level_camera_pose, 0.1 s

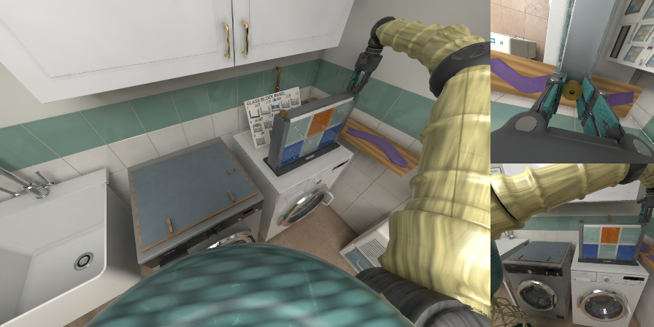R 570 368 860, 0 100 0, -46 0 89, 29. Base. Head -8 48. Camera 1590, 0 75 67, 100 0 0
R643592465500600500454500589029 B500500500 E500500

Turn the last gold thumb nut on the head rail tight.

R643592465499600500475500597020
